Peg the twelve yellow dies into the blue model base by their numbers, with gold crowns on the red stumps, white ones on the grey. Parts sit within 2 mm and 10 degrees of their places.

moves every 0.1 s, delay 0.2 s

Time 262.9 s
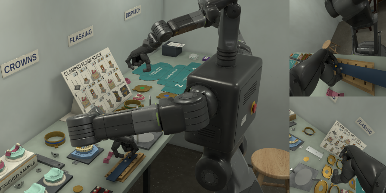C525 R494660653500600500414500551028t516517607i516577608m506543574r490540566l479539560e586602675 L481725581505600501403505476005t517468607i518439608m506457574r490459566l479461560e454649508

L499512499500496500500
L499513499500497500500
L501511499
L501506500
hold
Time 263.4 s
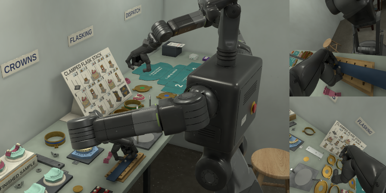C525 R494660653500600500414500551028t516517607i516577608m506543574r490540566l479539560e586602675 L481729581505600501404505472005t517468607i518439608m506457574r490459566l479461560e454652507

L500500499
hold
hold
hold
hold
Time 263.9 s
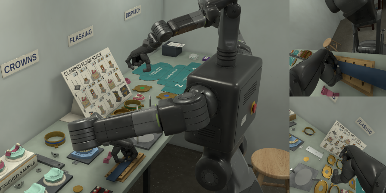C525 R494660653500600500414500551028t516517607i516577608m506543574r490540566l479539560e586602675 L481731582505600501404505472005t517468606i518439608m506457574r490459566l479461560e455653508

hold
hold
hold
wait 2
L501499499500491500500
L501499499500484500500
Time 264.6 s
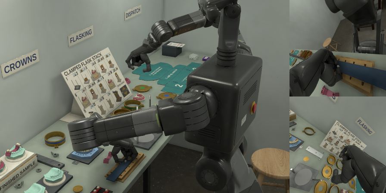C525 R494660653500600500414500551028t516517607i516577608m506543574r490540566l479539560e586602675 L481731582505600501404505472005t517468606i518439608m506457574r490459566l479461560e455653508

L501499498501486500500e498495487
hold
hold
hold
hold
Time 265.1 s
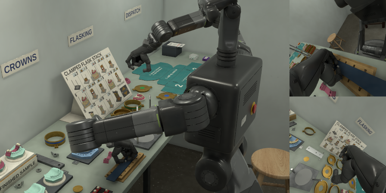C525 R494660652500600500414500551028t516517607i516577608m506543574r490540566l479539560e586602675 L481731581505600503410505457005t517467606i518439608m506457574r490459566l479461560e454652504

hold
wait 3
Lt500495500i500505500
hold
Li500505500
Li501505500
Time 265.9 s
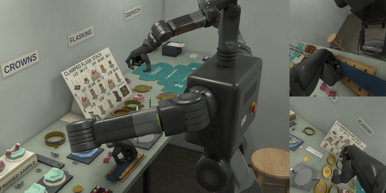C525 R494660653500600500414500551028t516517607i516577608m506543574r490540566l479539560e586602675 L481731582505600503410505457001t517465606i518441608m506457574r490459566l479461560e454652504

Lt500503499i500501499
Lt500502499i500501499m500500499r500500499l500500499
Lt500499499i500502499m500500498r500500498l500500498
L501500499m500500497
L501501499t500499500r500500498l500500498
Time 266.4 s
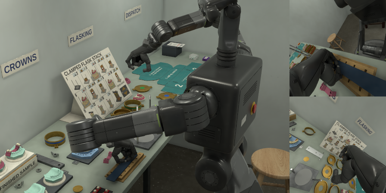C525 R494660653500600500414500551028t516517607i516577608m506543574r490540566l479539560e586602675 L481731582505600503410505457000t517465606i519444608m506457573r490459565l479461559e454652504

hold
Lt501499499
Li500502499
Lm500500499
hold
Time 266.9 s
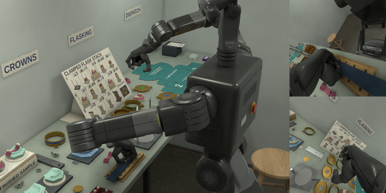C525 R494660653500600500414500551028t516517607i516577608m506543574r490540566l479539560e586602675 L481731582505600503410505457000t517465606i519445608m506457571r490459563l478461557e454652504

hold
L500499499
L500498499
L500497499
L501495499
L501490499
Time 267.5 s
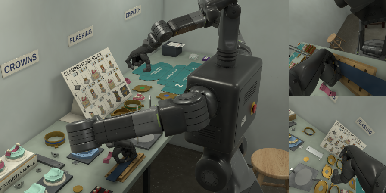C525 R494660653500600500414500551028t516517607i516577608m506543574r490540566l479539560e586602675 L481731582505600503410505457000t518465606i519445608m506457570r490459563l478461557e454652504

L498485500500499500500
L489478503500494500500
L477474507500487500500
L459479513500475500500
L445488517500464499500e499491491
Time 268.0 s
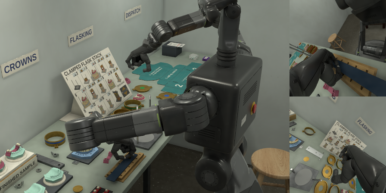C525 R494660653500600500414500551028t516517607i516577608m506543574r490540566l479539560e586602675 L479726582505600502411505455000t518465606i519445608m506457570r490459563l478461557e454649502

L436495519500457499500e499492495
L435496520501456500500e499492498
L439497519501460500500e499494504
L444498518501466500500e499495510
L456501514501478501500
